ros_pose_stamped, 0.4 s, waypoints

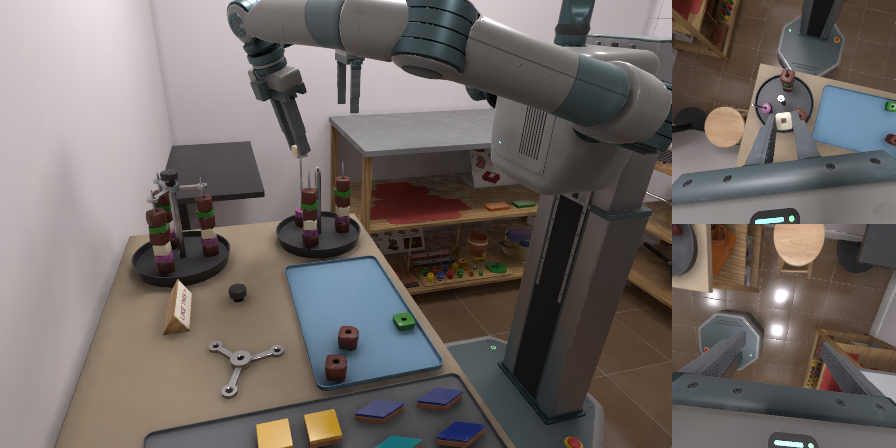R 408 -444 237, 0 0 -100, 0 -100 0, 128. L 625 -49 235, -31 -12 -94, -36 93 1, 26. Base. Camera 775 837 496, -23 -87 -44, -97 25 1
right_pose: {position: {x: 0.4081, y: -0.4440, z: 0.2367}, orientation: {x: -1.000, y: 0.000, z: 0.001, w: 0.001}}
right_gripper: {position: 0.1280}
left_pose: {position: {x: 0.6254, y: -0.0495, z: 0.2349}, orientation: {x: 0.183, y: -0.969, z: 0.028, w: 0.164}}
left_gripper: {position: 0.0258}
base: {forward: 0.0000, left: 0.0000, turn_left: 0.000}

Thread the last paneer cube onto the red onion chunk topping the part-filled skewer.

right_pose: {position: {x: 0.4084, y: -0.4441, z: 0.2365}, orientation: {x: -1.000, y: 0.000, z: 0.001, w: 0.002}}
left_pose: {position: {x: 0.6123, y: -0.1194, z: 0.2207}, orientation: {x: 0.200, y: -0.966, z: 0.034, w: 0.160}}
left_gripper: {position: 0.0234}
base: {forward: 0.0001, left: -0.0002, turn_left: 0.000}
